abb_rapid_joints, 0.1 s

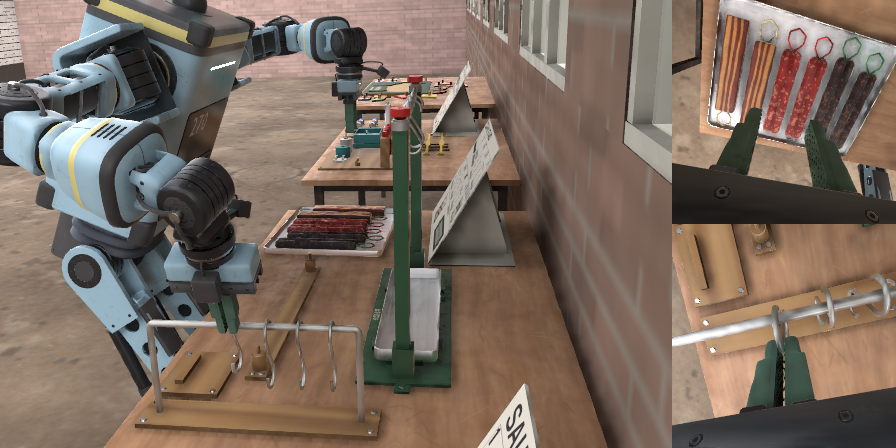R joints 131 98 -122 83 109 -82 -107, 322 -614 169, 0 35 -94, 100 -1 0, 4. L joints 137 77 -112 129 95 -89 50, 368 354 273, 0 1 -100, 0 -100 -1, 40. Torso joints 442. Base. Camera 617 -1490 576, -15 95 -29, 99 15 -4
T_ROB_R: MoveAbsJ [130.9,97.7,-121.7,83.0,109.2,-81.7,-107.3], vmax, fine, tool0;
T_ROB_R: g_MoveTo 4.1;
T_ROB_L: MoveAbsJ [136.5,77.0,-111.8,128.6,94.9,-88.6,50.4], vmax, fine, tool0;
T_ROB_L: g_MoveTo 39.9;
Set_torso [442.2];
Set_base [0.0,0.0,0.0];

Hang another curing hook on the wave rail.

T_ROB_R: MoveAbsJ [131.8,97.4,-117.8,79.9,108.6,-87.1,-108.4], vmax, fine, tool0;
T_ROB_R: g_MoveTo 0.1;
Set_base [0.0,-0.1,0.0];
